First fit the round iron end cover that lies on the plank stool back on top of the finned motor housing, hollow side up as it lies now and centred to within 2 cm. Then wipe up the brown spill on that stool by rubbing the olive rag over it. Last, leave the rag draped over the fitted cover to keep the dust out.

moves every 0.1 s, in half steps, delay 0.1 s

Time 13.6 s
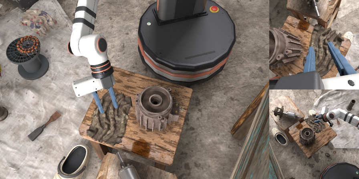C562 R476707344522580444407500464037e468647439

hold
hold
hold
hold
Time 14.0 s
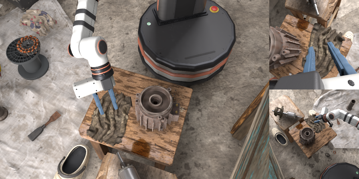C562 R476708344522580444407500464037e467648439

hold
R502522502
R500544502
R500558500
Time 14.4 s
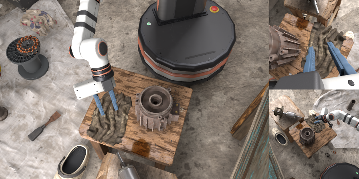C562 R476713345522580444407500463037e470652439

R500562500
R500558500
R498546500500500502479
R487524497
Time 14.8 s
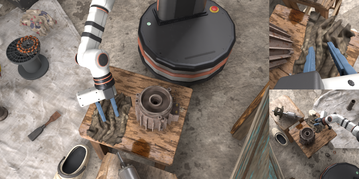C562 R476725344523580444407500463037e477659436

R476508491
R480506494
hold
R498506500500500500485
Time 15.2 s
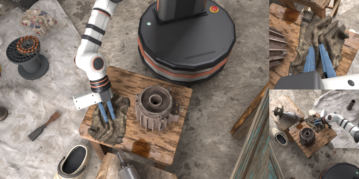C562 R472725343522580444407500463016e478660433

hold
hold
hold
hold
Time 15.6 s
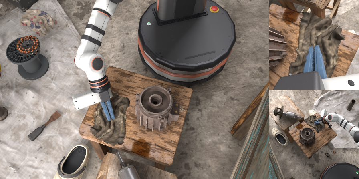C562 R472725343522579443407500463003e478660433

hold
hold
R500482502
R502454502502496502500
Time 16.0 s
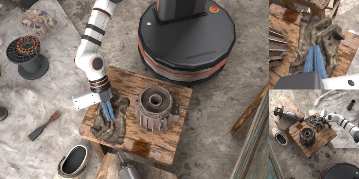C562 R472724343522580444407500463003e477659434

R509426494500490502500
R516412489498484502500
R526412478497476505500
R536416468495470507500
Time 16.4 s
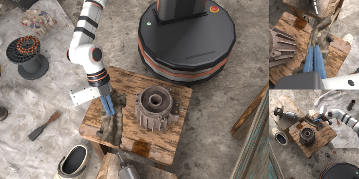C562 R475707340526580446412497452003e472651434

R543424462495466507500
R546430458495466507500
R551440451495468507500
R556448444495468507500
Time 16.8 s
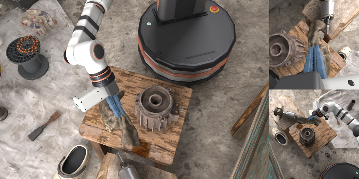C562 R485692331535580451427491432003e477650422

R557454439494468509500
R557458439494472509500
R547466451495478507500
R534476466497484505500
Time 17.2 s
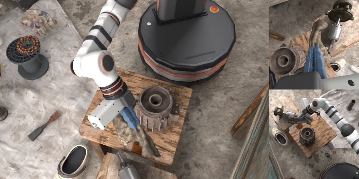C562 R497684318541581458445485418003e490642406

R517486484496492503500
hold
hold
hold
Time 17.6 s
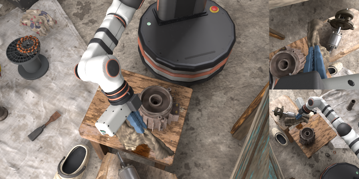C562 R499682316542580458448483416003e492639403

hold
hold
hold
R499498504
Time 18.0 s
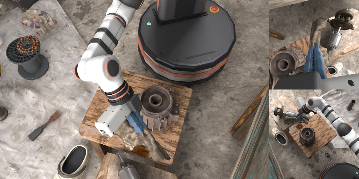C562 R499682316542580458448483416003e492639403

hold
hold
hold
hold
